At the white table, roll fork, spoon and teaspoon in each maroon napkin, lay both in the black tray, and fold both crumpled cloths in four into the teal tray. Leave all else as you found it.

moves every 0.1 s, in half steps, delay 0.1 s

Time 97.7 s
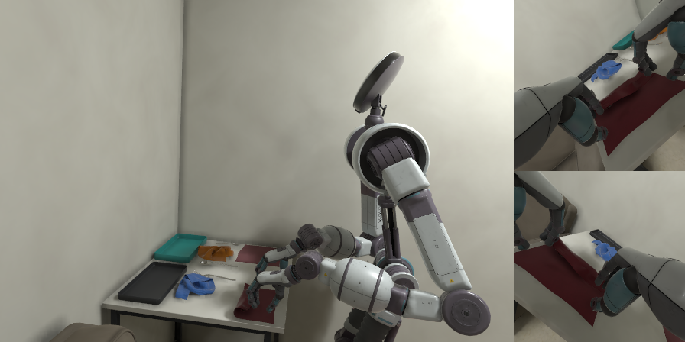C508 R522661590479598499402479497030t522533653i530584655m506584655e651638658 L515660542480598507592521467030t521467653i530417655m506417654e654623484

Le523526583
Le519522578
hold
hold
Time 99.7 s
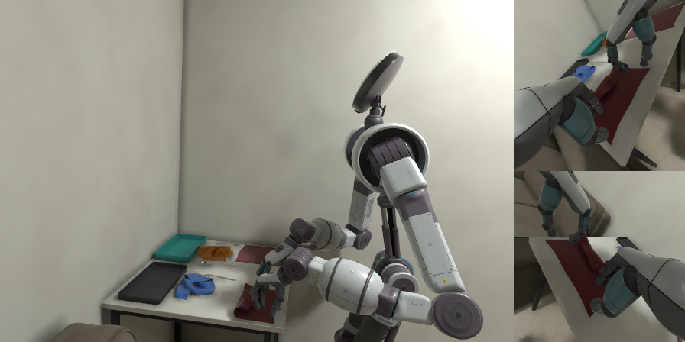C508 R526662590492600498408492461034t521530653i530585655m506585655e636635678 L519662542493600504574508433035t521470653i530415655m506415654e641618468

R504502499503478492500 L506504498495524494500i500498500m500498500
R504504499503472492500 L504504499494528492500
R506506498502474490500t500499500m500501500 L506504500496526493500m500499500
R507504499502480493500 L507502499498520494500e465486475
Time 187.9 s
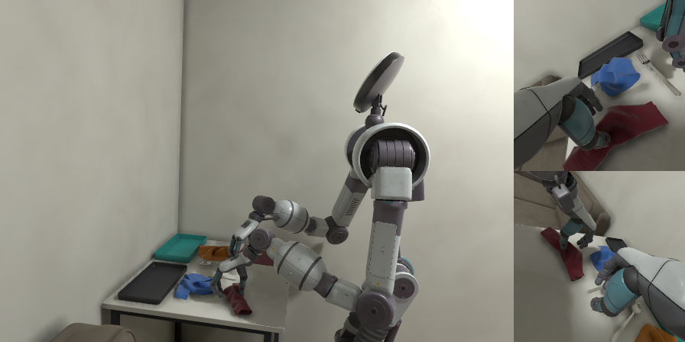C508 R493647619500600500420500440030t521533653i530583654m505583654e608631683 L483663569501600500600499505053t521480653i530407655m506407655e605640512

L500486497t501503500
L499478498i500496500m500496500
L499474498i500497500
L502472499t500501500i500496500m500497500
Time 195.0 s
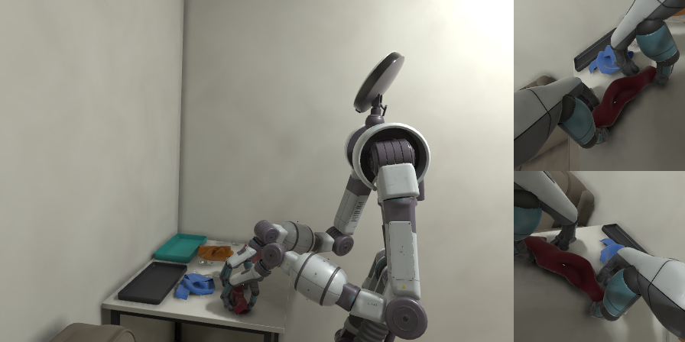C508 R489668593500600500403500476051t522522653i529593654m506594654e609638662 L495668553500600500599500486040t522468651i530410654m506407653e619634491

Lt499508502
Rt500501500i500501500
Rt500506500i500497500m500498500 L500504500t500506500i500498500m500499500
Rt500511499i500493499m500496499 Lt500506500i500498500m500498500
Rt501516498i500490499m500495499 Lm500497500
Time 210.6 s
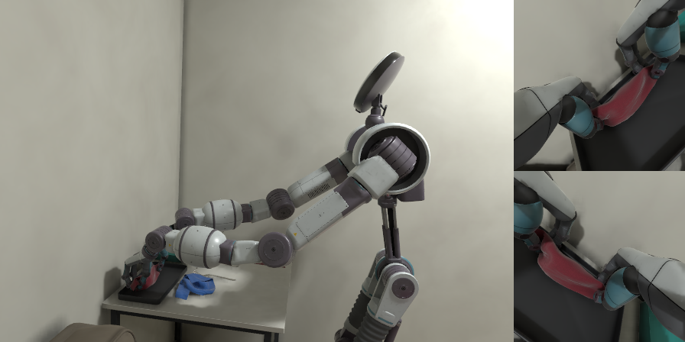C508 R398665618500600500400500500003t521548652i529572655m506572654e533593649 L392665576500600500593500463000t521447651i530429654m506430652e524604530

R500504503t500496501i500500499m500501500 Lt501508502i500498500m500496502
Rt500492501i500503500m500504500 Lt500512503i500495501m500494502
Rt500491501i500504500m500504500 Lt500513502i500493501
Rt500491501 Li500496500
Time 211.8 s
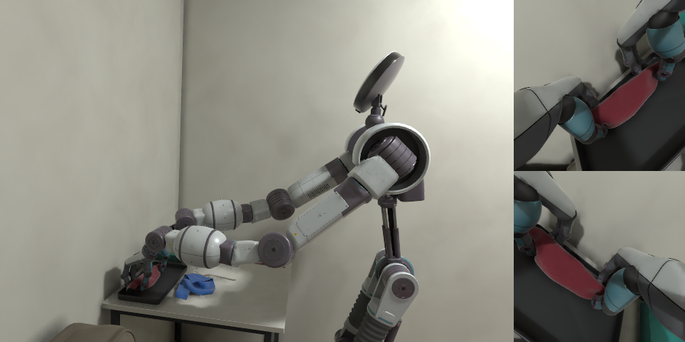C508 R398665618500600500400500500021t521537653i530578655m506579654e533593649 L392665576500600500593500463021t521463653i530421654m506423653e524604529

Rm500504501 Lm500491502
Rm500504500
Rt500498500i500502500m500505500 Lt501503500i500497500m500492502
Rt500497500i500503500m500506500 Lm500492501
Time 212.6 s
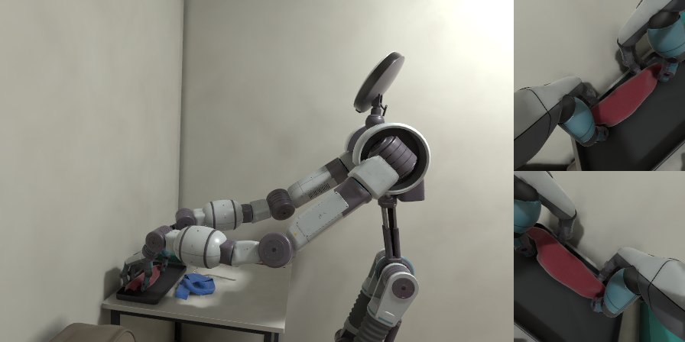C508 R398665618500600500400500500031t521532653i530584655m506585654e534593649 L392665576500600500593501463033t522468653i530416654m506414654e524604529

Rm500507501
hold
R497504500t501497500i500502500m500507501 Lt500503500i500498500m500494500
Ri500502500 Lm500495500
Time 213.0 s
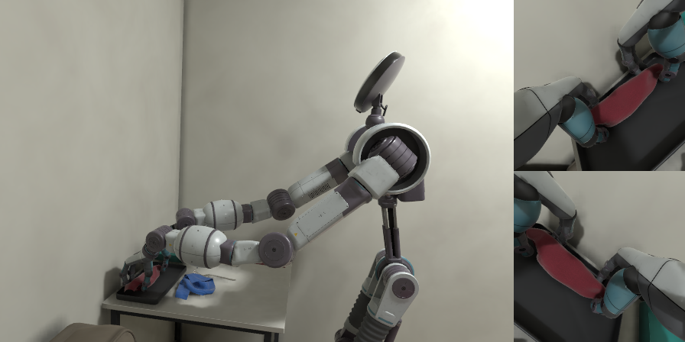C508 R398665618499600500400499500037t521530653i530587655m506589654e534594650 L392664576499600500593501463039t521470653i530413654m506409655e524604529

Ri500502500
Lm500497501
R498502501t500498500i500502500m500506500 L497502500t500502500i500498500m500496501
R498494501i500501500 L497494500
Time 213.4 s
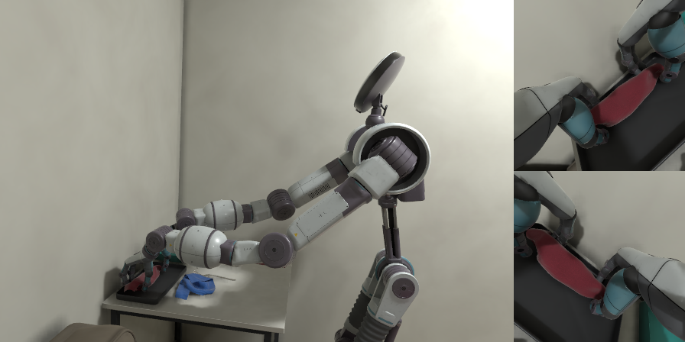C508 R398665618499600500400499500042t522527653i530589655m506590654e534594650 L392664576499600500593501463043t521473653i530411654m506408654e524604529

R500486503t500497500i500502500m500507500 L499486498t500502500i500498500m500496501
R500480503m500505501 L497480497
R503480503t500498500i500502500m500500501 L500480497t500502500i500498500m500501500
R503480500m500496500 L503480497m500502499
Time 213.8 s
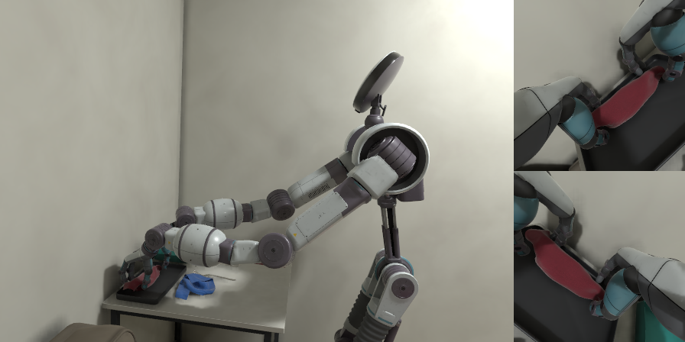C508 R398661619500600500400500500049t521525653i530591655m506597655e534594652 L392661576500600500593500463048t521475653i530409654m506405655e524604528

R505474503t500499500 L506474495m500503499
R514460507 L509460489
R519446510e514508538 L517448486m500501500
R525442510e514506541 L520440483
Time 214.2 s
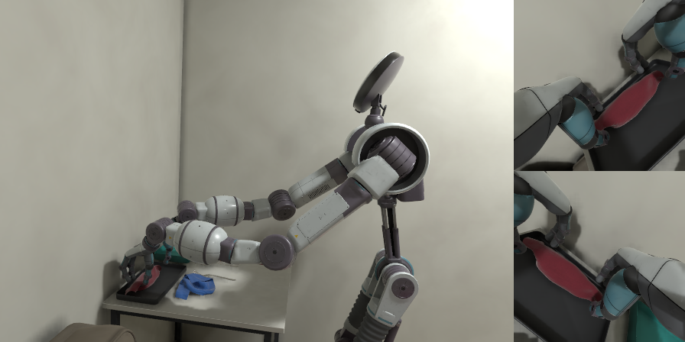C508 R401654620500600500400500500048t521524653i530592655m506593655e536596657 L394653574500600500593500463048t521476653i530408654m506407654e526605525

R521448509 L518448487
R512474505 L510472494
hold
R499504498
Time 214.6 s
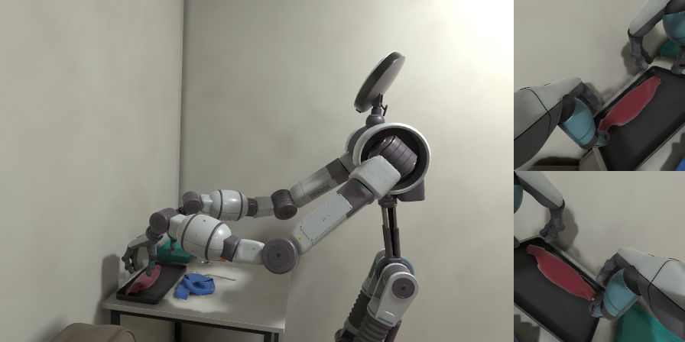C508 R404647621500600500400500500048t521524653i530592655m506593654e538596661 L397646572500600500593500463048t521476653i530408654m506407654e527606522

hold
hold
hold
hold
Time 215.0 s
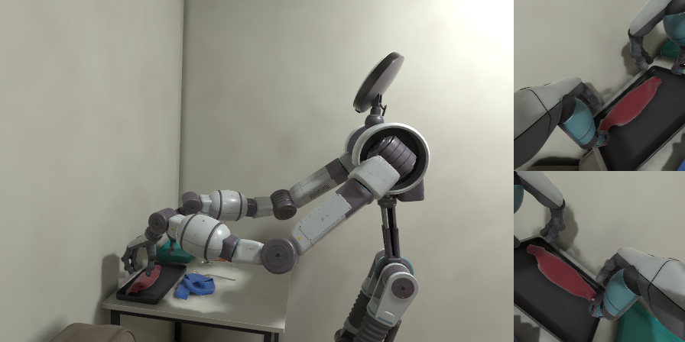C508 R404647621500600500400500500048t521524653i530592655m506593654e538596661 L397646572500600500593500463048t521476653i530408654m506407654e527606522

hold
hold
Rt500497501i499504501m500497499
Rt500487502i497515502m500481488 L502500499
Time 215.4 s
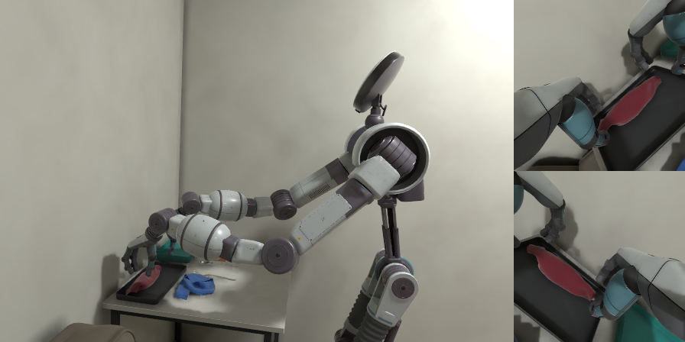C508 R404647621500600500400500500048t521523653i530593655m506592654e538596661 L396646572500600500593500463048t521476653i530408654m506407654e527606522

Rt500477502i494524501m501469469
Rt500468499i493531498m502466450
Rt500475497i494520497m503481453
Rt500484497i497514497m501492474
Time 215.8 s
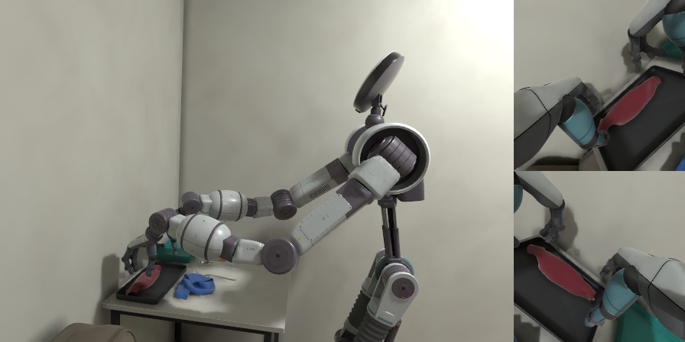C508 R404647621500600500400500500076t521493654i523624654m508555606e538596661 L397646572500600500593500463048t521476653i530408654m506407654e527606522

Rm500497491
Rm500500495
hold
Re504508486
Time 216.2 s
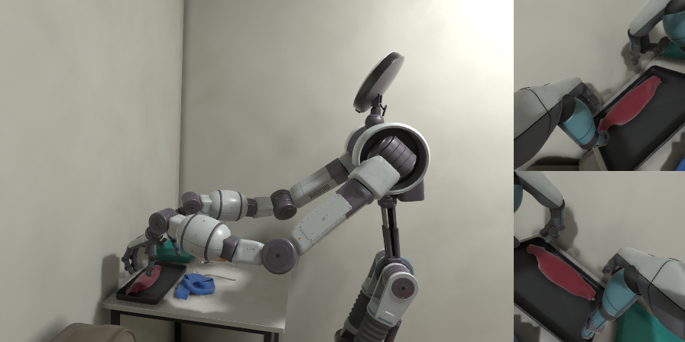C508 R404647621500600500400500500084t521487652i522628653m508554594e538596661 L397646572500600500593500463048t521476653i530408654m506407654e527606522

Rm500500499e507520468
R499500498e511524457
Re511524454
Re509520453
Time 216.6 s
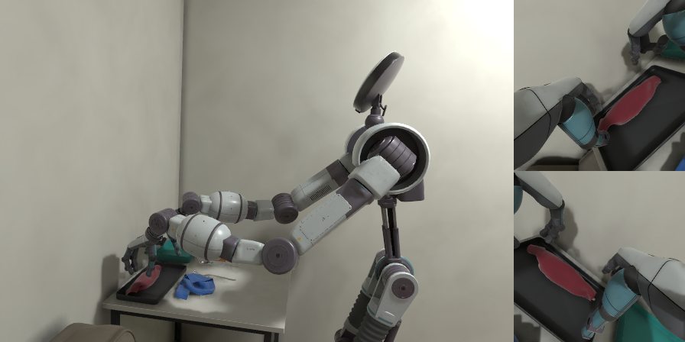C508 R403646621500600499400500500084t521486652i522628653m508554593e540600653 L397646572500600500593500463048t521476653i530408654m506407654e527606522

R500500500e510518450
R501502502e507514462
hold
hold
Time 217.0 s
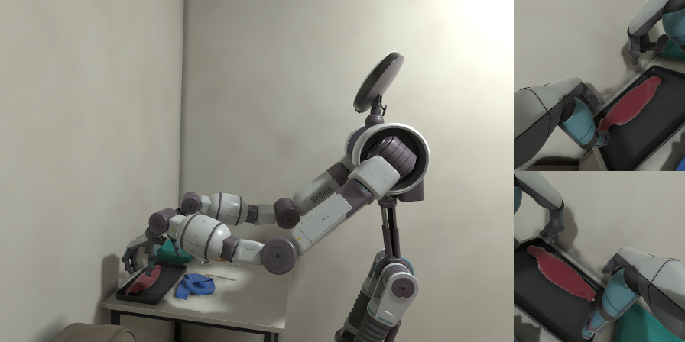C508 R404647621500600499400500500084t521486652i522628653m508554593e541603646 L397646572500600500593500463048t521476653i530408654m506407654e527606522

hold
hold
hold
hold
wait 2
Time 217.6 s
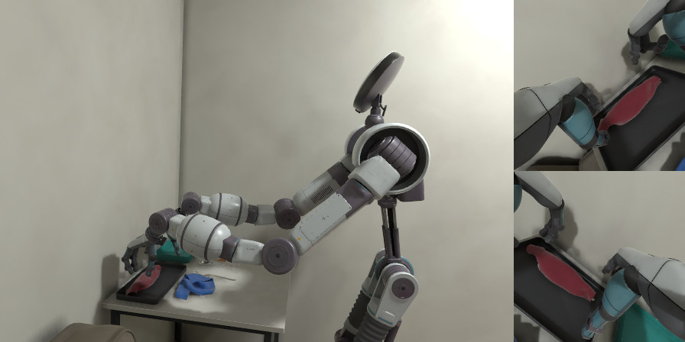C508 R404647621500600500400500500084t521486652i522628653m508554593e541603646 L397646572500600500593500463048t521476653i530408654m506407654e527606522

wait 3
R504500502500496500500t500502501i499500500 L510496494500502500500
R508500503500492500500t500504501i500498500 L522492489500504500500
R514498507500486500500i500498501 L534488481500506500500
R516496507500484500500t500501500 L540484479500506500500
R516498510500482500500t500503501i500497501 L543486477500506500500
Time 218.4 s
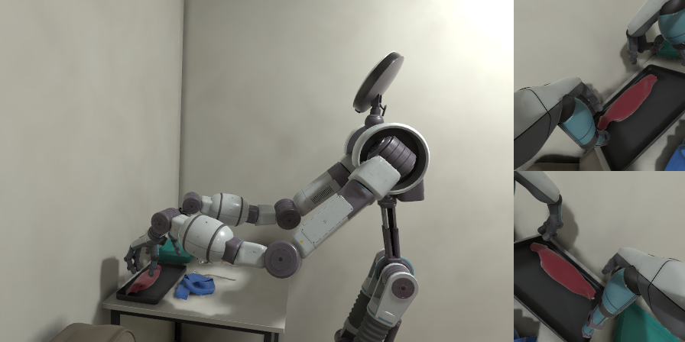C508 R405646622500600500400500493080t521490653i521626654m508554593e543605649 L402644569500600500592500460048t521476653i530408654m506407654e531609516

R519500510500482500500t500503501i500493501e510504536 L542486478500508500500
R520502512500482500500t500509503i500488503m500500497e510502546 L542488478500508497500
R523500512499482498500t500501500i500498500m501500500e510502546 L542486478500506497500
R525502510499482498500t500501499i500498499m500500501e511502543 L544488481500506497500
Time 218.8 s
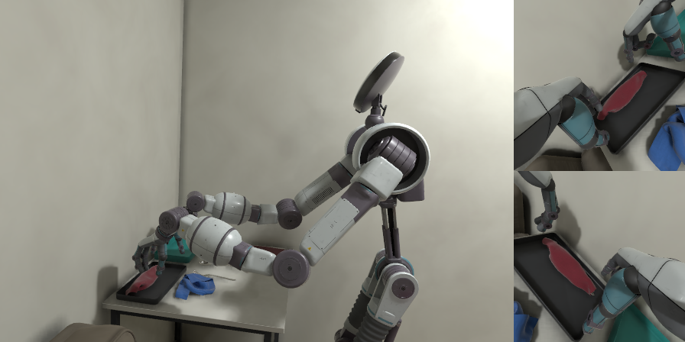C508 R409646624499600501402499480071t521495654i521617656m508554592e545605657 L411641564500600500590500456048t521476653i530408654m506407654e537613509

R526500512499482498500t500501499i500501498m500500502e514502544 L544490481500506500500
R526498512499482498500t500506499i500499499e514502538 L543488482500508500500
R526500512499482498500t500499500i500499500 L545490482500508497500
R527502514499482498500t500503501i500491501m500500497 L544492484500506497500
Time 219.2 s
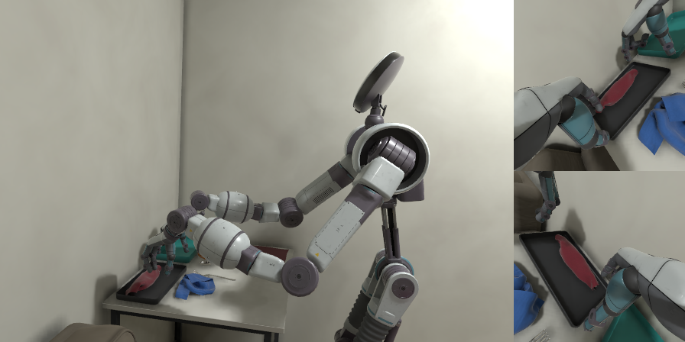C508 R415646626500600501405500467066t521499654i522617654m509554593e548606665 L420639560499600500587501451048t521476653i530408654m506407654e543616502

R527500514499482498500t500496499i500496500m500500499e515500540 L544494486502506499500
R529500515499482498500t500502500i500496500e517498541 L545494488500506500500
R530500517499482498500t500504499i500497500m500500502 L546496490500506500500
R530500514499482498500t500509500i500496500m500500501 L546498492500506497500
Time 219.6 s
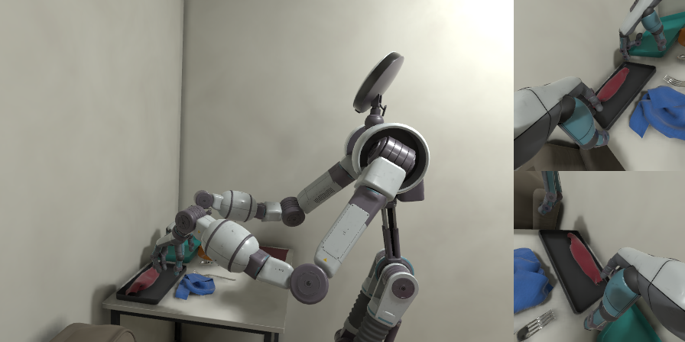C508 R421646629500600501411500455065t521497654i522611655m509554592e552607673 L429638558499600500585501447048t521476653i530408654m506407654e550618496

R533502514499482498500t500510500i500496500 L548500491500506497500
R533502514500482500500t500510500i500497500 L546500492499506498500
R533500517500480500500t500508498i500496499 L547500494500506500500
R534498516499478498500t500508494i500496498 L547500494
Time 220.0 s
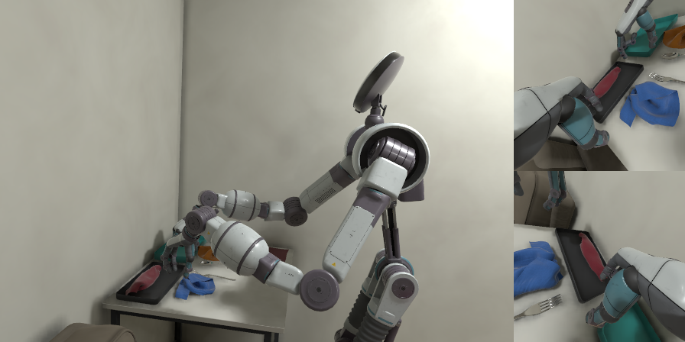C508 R427646632499600501417500444051t521509654i522607655m509554593e556608678 L439637556500600500583500444048t521476653i530408654m506407654e557620491

R537502519499474498500t500502499i500495496 L547500494502504499500
R541504517499472498500t500502496i500495492 L547500494500504497500
R545504522499472498500t500502496i501496491 L547500494500506497500
R549506524499470498500t501506490i501496492 L547502494
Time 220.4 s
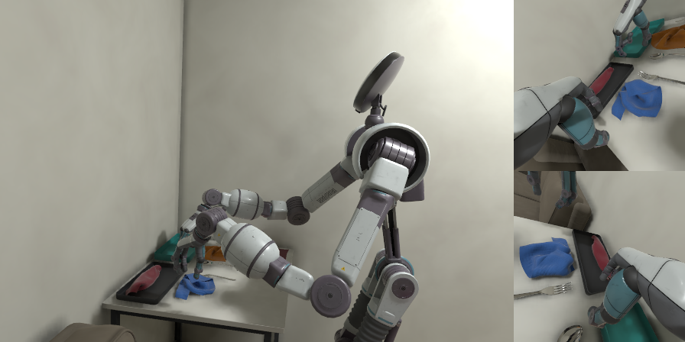C508 R435647636499600500429500430042t522514650i522599649m509554593e560608685 L449637555500600500581500442048t521476653i530408654m506407654e564621486

R550506525499470498500t502506489i502496492 L549502495500504500500
R553508526500470497500t502505490i502496492 L549500495500504500500
R553508526500470497500t500503497i500499499 L549500495500506500500
R555510524500470497500t500506499i500495499m500500498 L547502497
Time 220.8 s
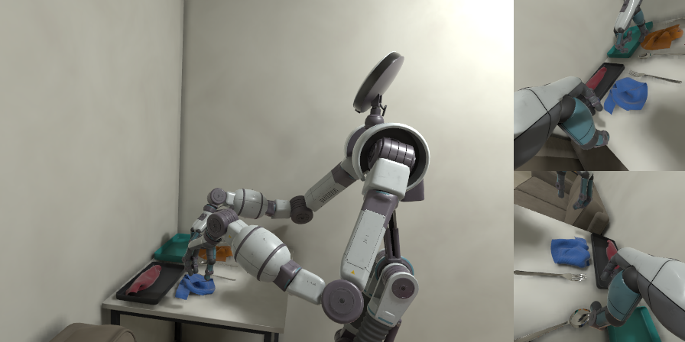C508 R448648641499600500448500414032t524522637i524594638m509554593e566608692 L460637554499600500579500438048t521476653i530408654m506407654e571622481

R552514524499470498500t500502496i500498497m500500501 L547504497500504497500e535506486
R551514523499470498500t501503495i501497495m500500501 L548504498500504497500
R549514521500470497500t501503496i501499497m500500501 L550502500500506500500
R544516518500470497500t500502499i500497500 L550504500500506500500
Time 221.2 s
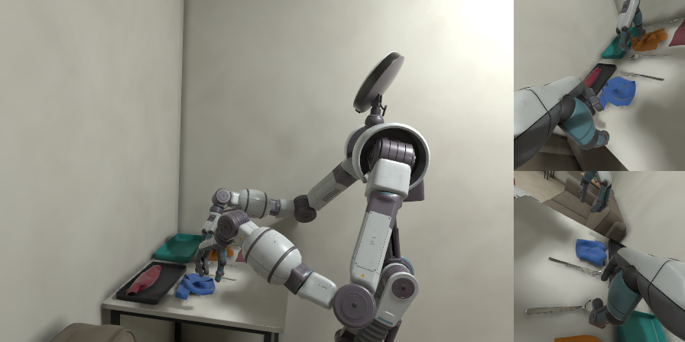C508 R457650645499600500465499406027t524525634i525591635m509554593e571608697 L469638553500600500577500436048t521476653i530408654m506407654e579623478

R539518514500470497500t500503500i501495500 L550504500
R532522510499470498500t500506500i500495500 L550502500500504500500
R526528509499472498500t500506500i501495500 L550504500499504498500
R521538506500472497500t500504500i500495500 L547504502500504497500
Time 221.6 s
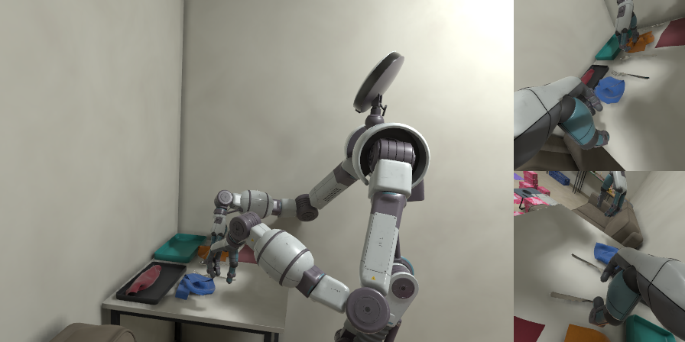C508 R465655648499600499488499401018t524531634i525585635m509554593e572608700 L481639553499600500575500434048t521476653i530408654m506407654e587623474

R517544504502474499500t500503500i501495500 L542506503502504499500
R511542501502480499500t500501500i501495500 L534506503500504500500e527504495
R508532501500486500500t500502500 L525504502
R503516500500492500500t500502500i500498500 L515500503
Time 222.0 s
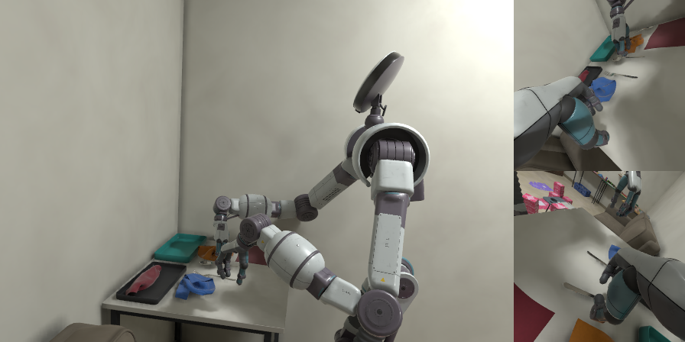C508 R468663649500600500503500400013t524534634i526580635m509554593e571608698 L488640554500600500573500432048t521476653i530408654m506407654e593624472

Rt500503500
Rt500500499i500499499
Rt500502498i500496498m500500498
Rt500502500i500500501m500500499 L500502500
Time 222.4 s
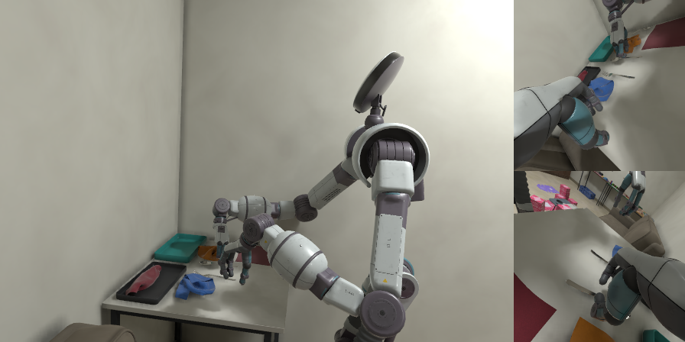C508 R468664649500600500505500400010t524536633i526579635m509554593e571608698 L489640554500600500573500432048t521476653i530408654m506407654e593624472

Rt500501500i500499500
Rt500503499i500498499m500500498 L498502501
Rt500501500i500501500m500500501
hold
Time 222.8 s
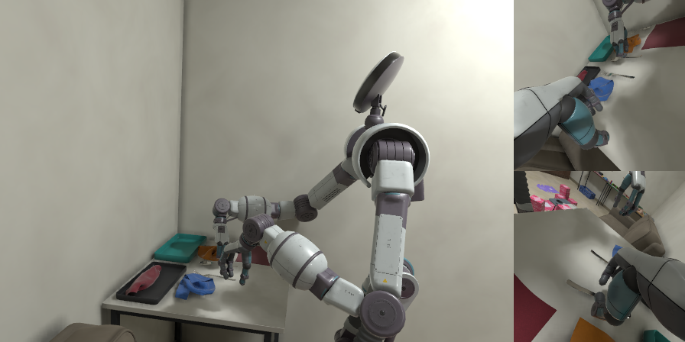C508 R468664649500600500505500400007t524538632i527576634m509554591e571608698 L489640554500600500573500432048t521476653i530408654m506407654e593624472

Rt500499501
hold
hold
Re501508486
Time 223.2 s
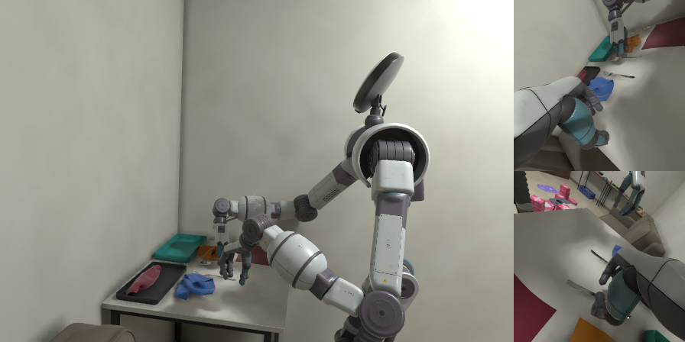C508 R468664649500600500505500400008t524538633i526578635m509554593e571608698 L489640554500600500573500432048t521476653i530408654m506407654e593624472

Re504524465
R499500498e506536448
Re506538442
Re503536439
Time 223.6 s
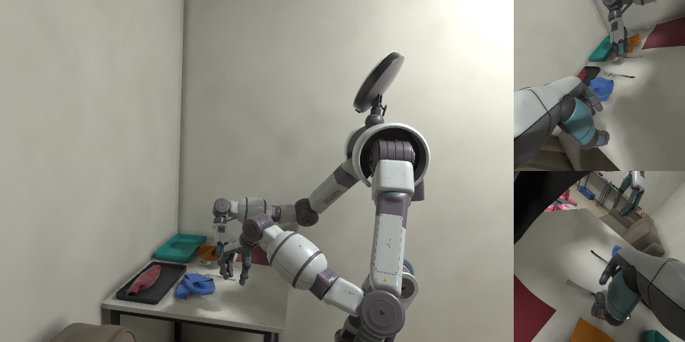C508 R468664649500600499505499400008t524538633i526578635m509554593e572614689 L489640554500600500573500432048t521476653i530408654m506407654e593624472

Re501532436
Re500530435
Re497526434
Re495520439
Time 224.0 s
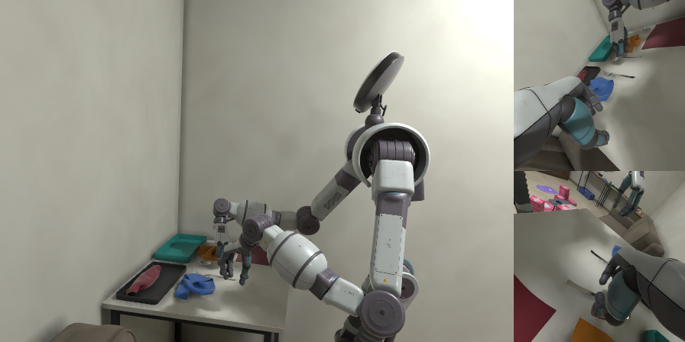C508 R468664649500600499505499400008t524538633i526578635m509554593e572620676 L489640554500600500573500432048t521476653i530408654m506407654e593623472

hold
hold
hold
R500504500
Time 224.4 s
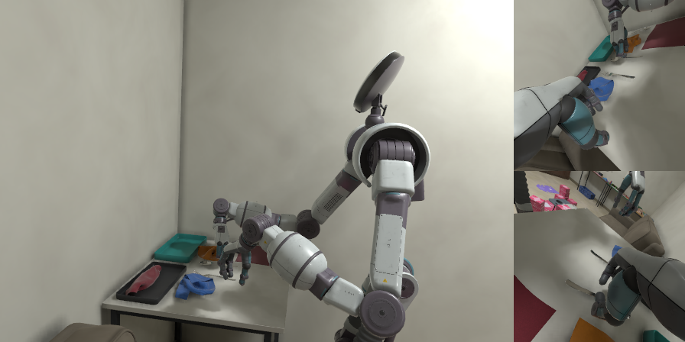C508 R468664649500600500505500400008t524538633i526578635m509554593e572622671 L489640554500600500573500432048t521476653i530408654m506407654e593623472

R501522502e503500510
R501542502e507498520
R503544503e507498518
R500530503
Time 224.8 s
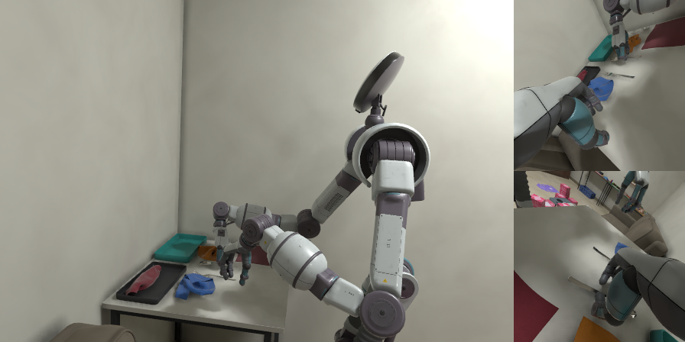C508 R468671649500600500505500400008t524538633i526578635m509554593e573621674 L489640554500600500573500432048t521476653i530408654m506407654e593624472

R500514500
hold
hold
hold
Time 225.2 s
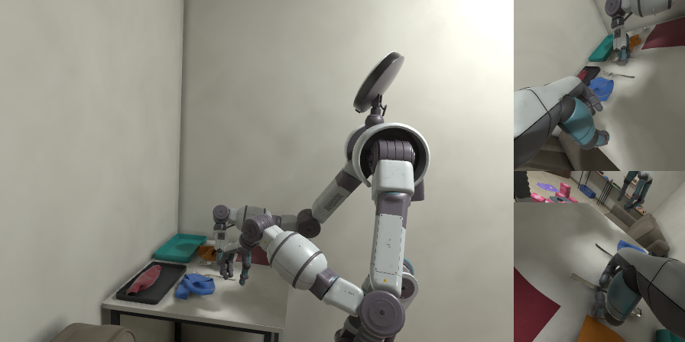C508 R468673649500600500505500400008t524538633i526578635m509554593e573621674 L489640554500600500573500432048t521476653i530408654m506407654e593623472

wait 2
Rt500502500i500499500
R500500500t500506500i500495500
hold
Ri501495500
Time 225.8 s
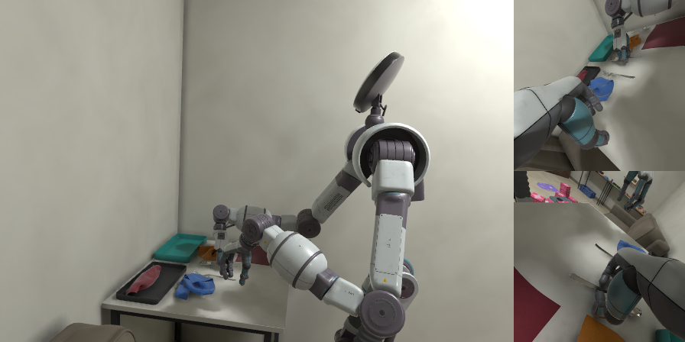C508 R468673649500600500505500400002t524542633i527575635m509554593e573621674 L489640554500600500573500432048t521476653i530408654m506407654e593623472

Rt500502500i501495500
Rt500502500i501495500
Rt500503500i500495500
Rt500499500i500498500
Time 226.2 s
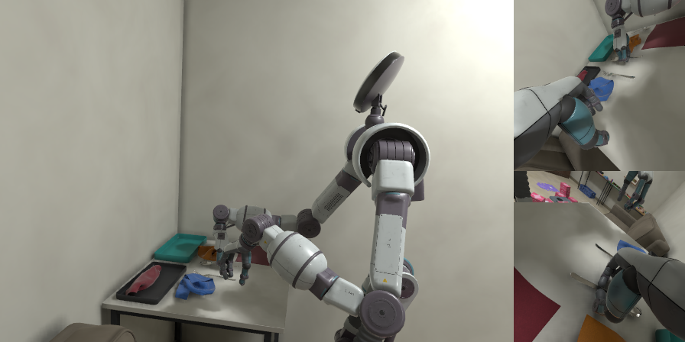C508 R468673649500600500505500400000t524544634i527570636m509554593e573621674 L489640554500600500573500432048t521476653i530408654m506407654e593623472

Rt500501499i500499499m500500499
Ri500498498m500500496
Rt500504499i500497499
Rm500500496
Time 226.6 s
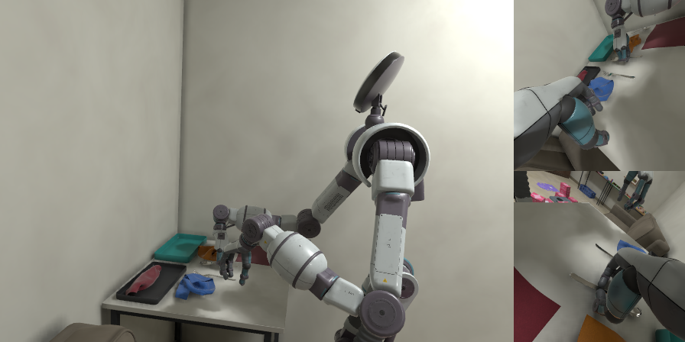C508 R468673649500600500505500400000t524544633i527569635m509554590e573621674 L489640554500600500573500432048t521476653i530408654m506407654e593623472

Rm500500496
Rm500500496
Rm500500496
R500500500m500500497
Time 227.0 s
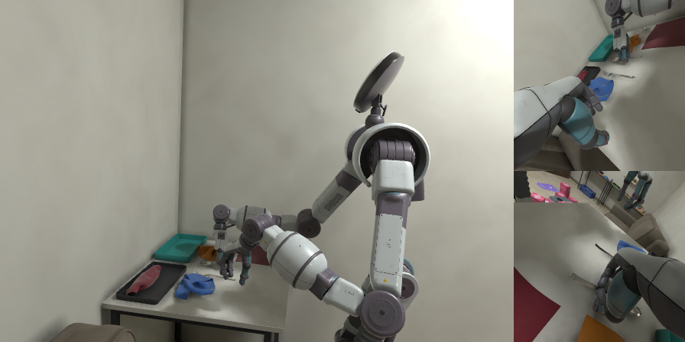C508 R468672649500600500505500400000t524545633i527569636m509555585e573621674 L489640554500600500573500432048t521476653i530408654m506407654e593623472

R500494500
R500488500
R500484500
R500484500t500502499i500497499
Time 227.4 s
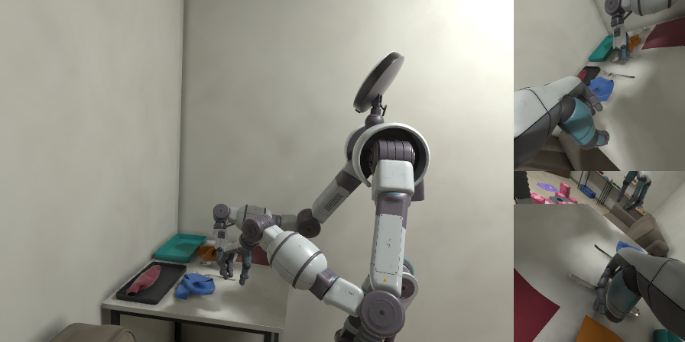C508 R468670649500600500505500400000t524546633i527568635m509555583e573621674 L489640554500600500573500432048t521476653i530408654m506407654e593623472

R500482500
R500482500
R500482500
R500482500
